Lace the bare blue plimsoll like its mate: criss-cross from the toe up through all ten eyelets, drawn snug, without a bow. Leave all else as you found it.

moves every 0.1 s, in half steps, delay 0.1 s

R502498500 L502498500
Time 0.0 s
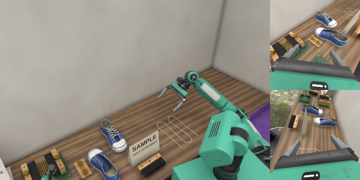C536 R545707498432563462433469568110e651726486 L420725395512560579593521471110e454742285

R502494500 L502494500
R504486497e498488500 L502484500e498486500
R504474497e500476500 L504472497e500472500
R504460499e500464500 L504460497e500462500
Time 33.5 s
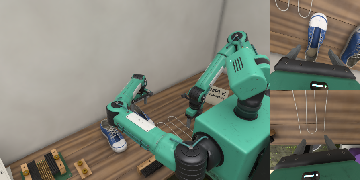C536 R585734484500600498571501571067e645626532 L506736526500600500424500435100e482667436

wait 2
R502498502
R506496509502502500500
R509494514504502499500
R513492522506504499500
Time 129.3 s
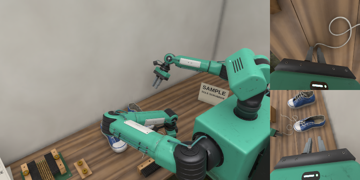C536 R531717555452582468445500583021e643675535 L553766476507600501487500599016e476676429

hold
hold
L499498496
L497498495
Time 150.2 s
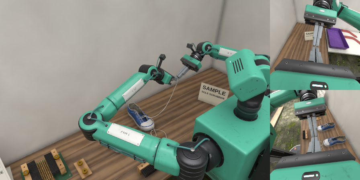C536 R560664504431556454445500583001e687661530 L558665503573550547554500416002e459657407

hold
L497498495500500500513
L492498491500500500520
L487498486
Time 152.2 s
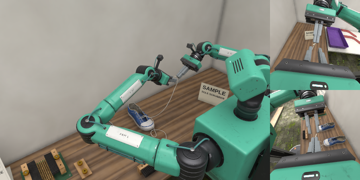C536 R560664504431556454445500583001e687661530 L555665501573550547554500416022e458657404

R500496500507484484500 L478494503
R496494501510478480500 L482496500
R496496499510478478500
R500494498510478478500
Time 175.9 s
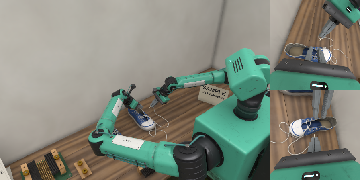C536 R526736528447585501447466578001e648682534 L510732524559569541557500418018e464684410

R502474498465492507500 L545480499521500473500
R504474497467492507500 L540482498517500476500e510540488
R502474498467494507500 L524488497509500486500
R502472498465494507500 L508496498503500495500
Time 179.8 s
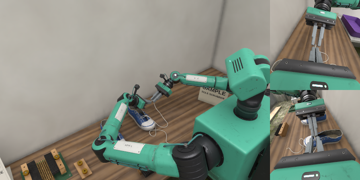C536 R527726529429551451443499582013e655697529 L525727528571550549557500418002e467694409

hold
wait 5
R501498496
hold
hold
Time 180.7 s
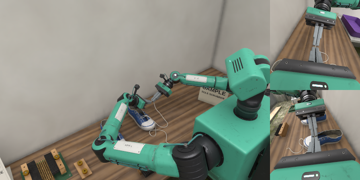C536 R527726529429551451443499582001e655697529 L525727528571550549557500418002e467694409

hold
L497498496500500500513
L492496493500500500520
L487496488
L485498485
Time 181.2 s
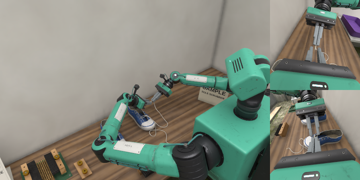C536 R527726529429551451443499582001e655697529 L524727527571550549557500418022e467694408

L487498488
hold
hold
hold
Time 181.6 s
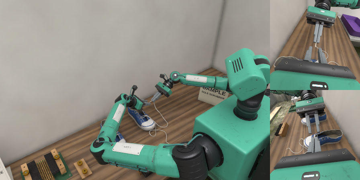C536 R527726528429551451443499582001e655697529 L521727525571550549557500418022e466694406

hold
R501506496512502498500 L478500494497500505500
R503516495523504493500 L451504490492500512500
R503520493529506490500 L423506485488500519500
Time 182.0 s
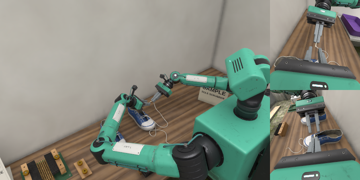C536 R527727528429553453444497583001e656696529 L520727525571551549557500418022e466693406

R503520493532506489500 L410512482483500524496
R505522495532506487500 L418520488481500528500
R505520497532506487500 L444532495481500528491
R505520497532506489500 L488548509483500524500
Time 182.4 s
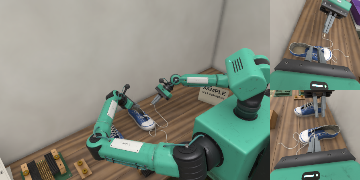C536 R527732527433568470446483583001e657691531 L502730523560568542557500418018e463685406

R505520495532506489500e489474508 L526558519484500522493
R505520495532506489500 L541552520487500517500
R503520495531506490500 L533536513492500512500
R493526495531506490500 L518518507
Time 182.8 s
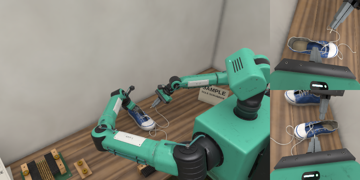C536 R528737527438578491448467579001e655685533 L504742526549581533557499418000e467683416

R479528496529506490500
R469528496523504491500
R469524498515502495500
R482514500 L502498498500500502500
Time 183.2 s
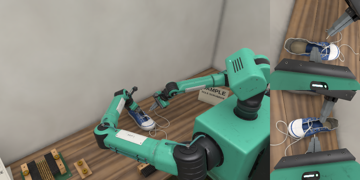C536 R524743527444582510448455573001e647686533 L506744527547582532557500418000e469683418

R496502499502502500500
hold
hold
hold
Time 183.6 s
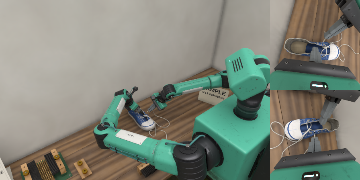C536 R522745527445582513448454572001e644687532 L506744527546583532557500418000e469683418

hold
L502498498
hold
L502500498
hold
L502498498
hold
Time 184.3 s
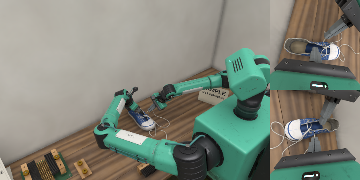C536 R522745527445582513448454572001e644687532 L506744527546583532557500418000e469683418

hold
R498502500493496506500
R494506501486494509500
R494508501
R493506497496498501500
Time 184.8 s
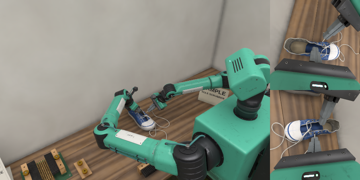C536 R521746527441581506448456573001e645688532 L506744527546583532557500418000e469683418

R493504495500498500500
R493504495
R495504497498500502500
R493506497496498503500
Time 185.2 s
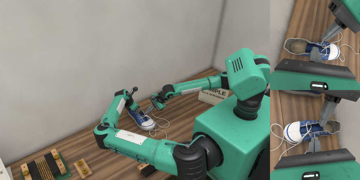C536 R519747527441580505447456573001e644689532 L506744527546583532557500418000e469683418

R491508498497496505500
R487510495497496507500
R489508496497498505500
R495504497498498502500
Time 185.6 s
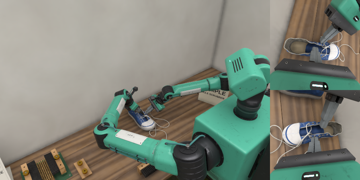C536 R517750526438578502447457573001e643691531 L506744527546583532557500418000e469683418

R499500496498498502500
hold
hold
hold
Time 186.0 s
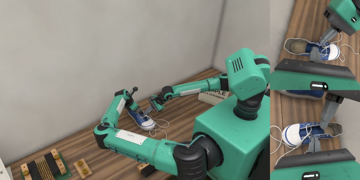C536 R516750526437577500447457573001e643692531 L506744527546583532557500418000e469683418

hold
hold
hold
hold
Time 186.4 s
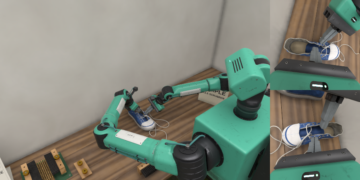C536 R516750526437577500447457573001e643692531 L506744527546583532557500418000e469683418

hold
L500504502494500509500
L499512506486500519500
L500514510481500524500
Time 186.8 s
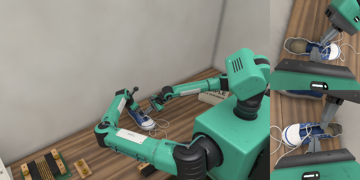C536 R516750526437578500447457573001e643692531 L506745528542586529557500418000e469682419

L500516508479500529500
L503522504481500528500
L505530497481500528500
L509526486486500521500
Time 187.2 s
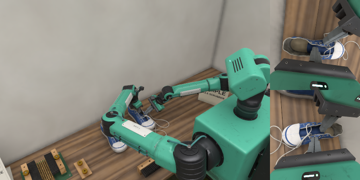C536 R516750526437577500447457573001e643692531 L506750529523596516557500418000e476676429

L514516479493500514500
R500498498 L516506476495498507500e500492502
Re494496501 L516500476498498502512e495492497
hold
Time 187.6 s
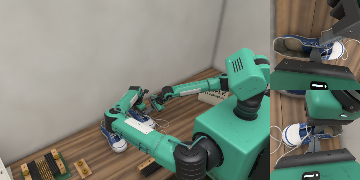C536 R516750526437577500447457573001e643692531 L509754525514598510557500418000e479674433

L503498493
hold
L502498498500502498500
L504498499503500495500
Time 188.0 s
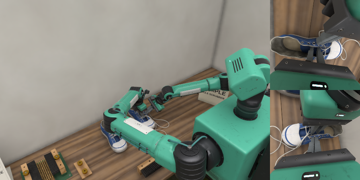C536 R516750526437577500447457573001e643691531 L510754524514598510557500418012e478673432

L507498503507500492500
L507498503506500491500
L507498503506500491500
L506496499
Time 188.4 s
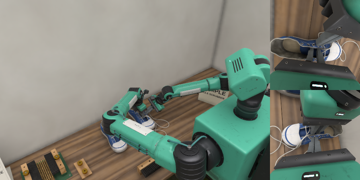C536 R516750526437577500447457573001e643691531 L511754525520597514557500418012e477675430

L507498496
L505498497
hold
hold
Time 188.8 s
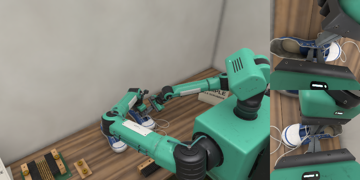C536 R516750526437578500447457573001e643691531 L512754525521597515557500418012e476676429

L504498497502500500488
hold
hold
hold
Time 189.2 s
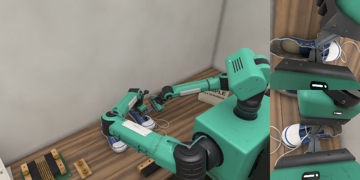C536 R516750526437578500447457573001e643691531 L512754525521597515557500418002e476676429

hold
hold
hold
R500498498500500500511
hold
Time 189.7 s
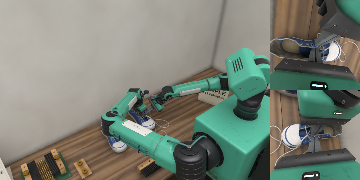C536 R516750526437578500447457573001e643691531 L512754525521597515557500418002e476676429

R501500496
hold
R512498498497498505500 L498498498495500505500
R529492502490494510500 L495498495487500517500
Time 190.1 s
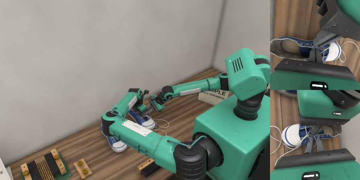C536 R516750526436577500447457573011e643691531 L512754525521597515557500418002e476676429

R541486512482492514500 L492498493481500526500
R537484523474490514500 L492498491479500529500
R530486528468490511500 L492498489480500531500
R522486528467492507500 L490498490480500531500
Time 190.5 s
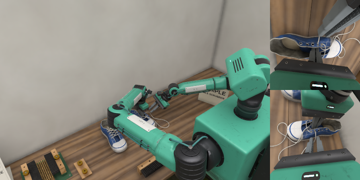C536 R524747530430570484447463576012e653691531 L510754524502600501557500418002e481671436

R517486531466494503503 L487496499484500522500
R506482540465494501500 L484494512
R484482550472496492493 L481492524502500498500
R458484562479498480500 L474490534510500488500
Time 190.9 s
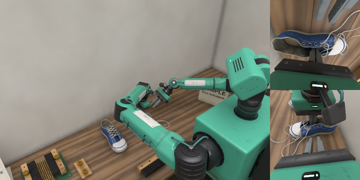C536 R527745539430562464444483581015e654696529 L507753525490599492557500418002e489669443

R447484560487500476500 L471480537513500485500
R454488544494502479500 L474470530513500485500
R473492526499502486500 L484462522511500485500
R492494510501502494500 L492458510508500490500
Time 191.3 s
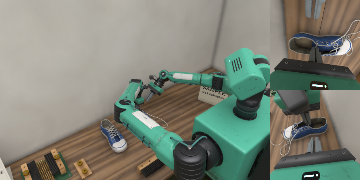C536 R517742551440568458442499582005e633691530 L501749533501600500557500418002e489670443

L498466500505500495500
hold
hold
L500500498
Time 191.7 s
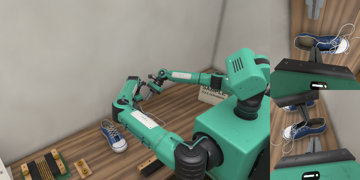C536 R516742552441569459443500582005e630690530 L501744534504600503557500418002e487668441

hold
hold
hold
R488494490506500491500 L510488478502494498500
R472490481514500481500 L520478457505486495500
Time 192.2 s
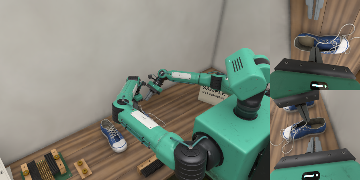C536 R516742552441569459443500582005e630690530 L501744534504600503557500418002e487668441

R462486473519500474500 L529468435507478492500
R459488472521500471504 L536462419508474490500
R460490474521500473504 L541458420508474490500
R462496475519500474500 L538456429506476491500
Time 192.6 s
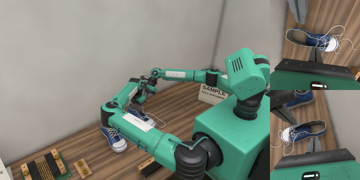C536 R509740548455583468442500582008e619681529 L507738522508599509568501427002e474663429

R466516476517500474500 L532458448505482493500e469474461
R466540476517500476500 L527460462505488495500
R471558477514500481500 L523462473503490495500
R476564481511500485503 L520464477503492495500
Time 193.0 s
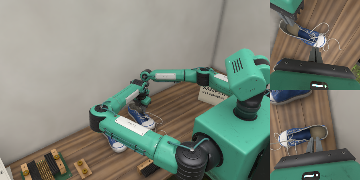C536 R501744543472594480442500582008e603677523 L514729509512598516578501437002e466657419

R487560486508500490503 L520464479504494497500
R494548493505500495495 L520464477504494497500
R501538496 L521456473504492497500
R504530497 L524448468504490497500
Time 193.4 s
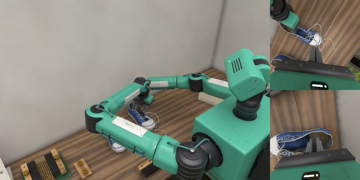C536 R496758540481597486442501582003e592681515 L517722505513597519582500442002e463654414

R504516499 L527432462504488497500
L529418455504486497500
L529412451504486499500
L529412451504486499500e493446469
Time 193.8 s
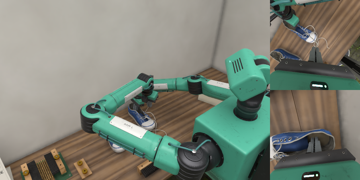C536 R496761540480597486442500582002e591683514 L523707496513596523587500450002e460646408

L527412452504486497500
L529412451502486498500
L528410449502486498500
L529412451504486497500
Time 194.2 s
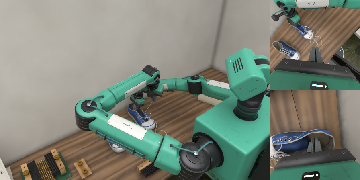C536 R496761540480597486442500582003e591683513 L528688486512595528592501460002e459635401

L529412451504486497500
L527416454504488497500
L523432463504490499500e508458478
L517452474502492500500
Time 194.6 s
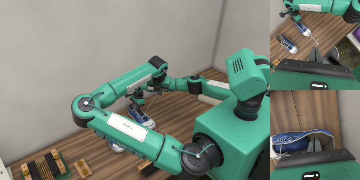C536 R496761540480597486442500582003e591683513 L534669475510594532595500470002e460625395

L509474486
hold
L502498500
hold
